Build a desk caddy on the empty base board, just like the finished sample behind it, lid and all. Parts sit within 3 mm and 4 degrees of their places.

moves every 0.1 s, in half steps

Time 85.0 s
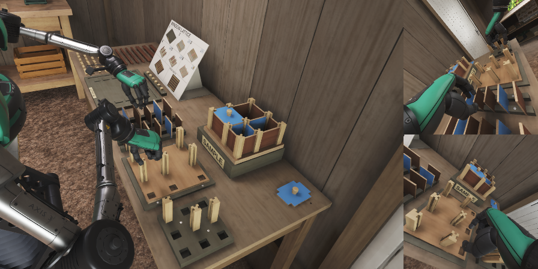C537 R469642402502600502589497545019t515523624i515571625m506543574r490541566l479539560e463607306 L446641475529594482420534549018t515470624i524437625m506436625r490460566l479461560e337577485

R590496443
R589496445500498500500
R589496445500498500500e508450438
R589496445497496501500
R590496443
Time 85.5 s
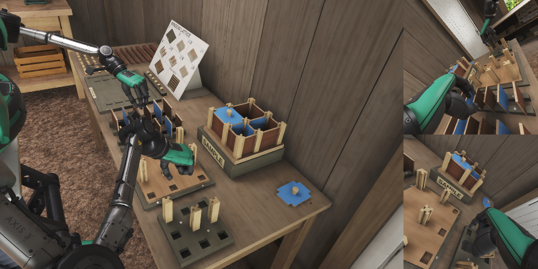C537 R492641387501600501588498547019t515523624i515571625m506543574r490541566l479539560e465595289 L446641475529594482420534549018t515470624i524437625m506436625r490460566l479461560e337577485

R589496445
R586498446500498500500
R581498452
R568498458500498500500
R551500467
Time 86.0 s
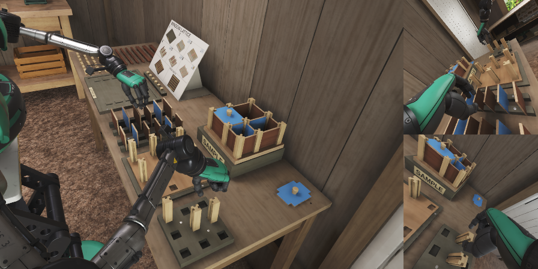C537 R513641374501600501587499549019t515523624i515571625m506543574r490541566l479539560e464587280 L446641475529594482420534549018t515470624i524437625m506436625r490460566l479461560e337577485

R529506482
R510510494
hold
R497504501
hold
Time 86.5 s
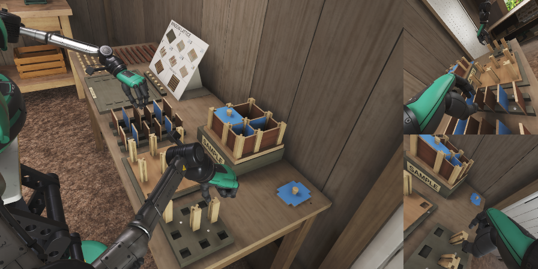C537 R517642372501600501587499549019t515523624i515571625m506543574r490541566l479539560e464587279 L446641475529594482420534549018t515470624i524437625m506436625r490460566l479461560e337577485

hold
hold
R498514499497498501500
R496528500
R496536500
R498532499t500502500i500498500
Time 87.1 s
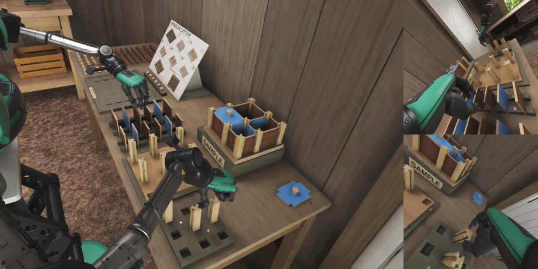C537 R516647371500600499587500550019t515523624i515571625m506543574r490541566l479539560e464589280 L446641475529594482420534549018t515470624i524437625m506436625r490460566l479461560e337577485

R501522498t500505499i500494499r500500499l500500499
R500512500t500501500i500498500r500499500l500501500
Rt500505499i500494499l500500499
Rt500499501i500501501l501500500
Rt500500501i500499500
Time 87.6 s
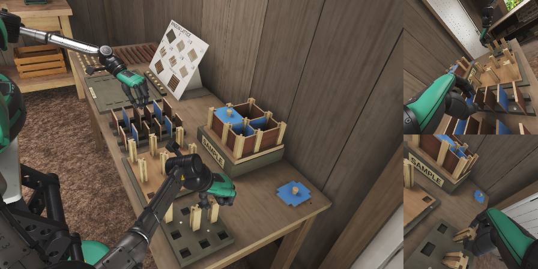C537 R517650371501600500587500550012t515528624i515565625m506543574r490540566l478539559e463590281 L446641475529594482420534549018t515470624i524437625m506436625r490460566l479461560e337577485

Rt500502501i500496501r500501500
Rt500505500i500495500
Rt500506500i500494500
Rt500503500i501495500
Rt501515495i503483494m500500499r500500499l500500499
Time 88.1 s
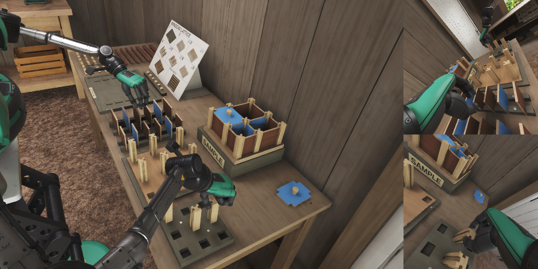C537 R517650371501600500587500550009t515530625i515563626m506544574r490540566l479539559e463590280 L446641475529594482420534549018t515470624i524437625m506436625r490460566l479461560e337577485

Rt503531487i506469485m500500497r500500497l500500498
Rt505542478i508460475l500500497
Ri508462477m500500497r500500497
R500494500m500500497r500500497l501501497
R498488499t506540479m500500497r500500497
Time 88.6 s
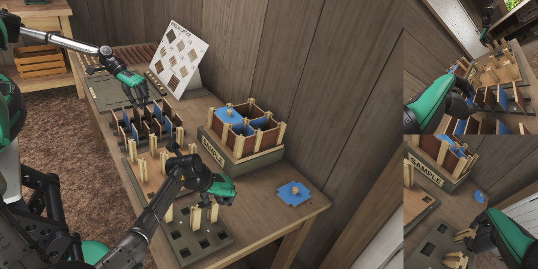C537 R517650371501600500587500550005t515532624i516560625m506544570r490540562l479539556e463590280 L446641475529594482420534549018t515470624i524437625m506436625r490460566l479461560e337577485

R500480500m500500497r500500497l501501498
R498474503m500500497r500500497l500500498
R494474519498498499500e510496510
R489480540498500496500m500500497r499501498l500500498e515508527
R483490566497500494500
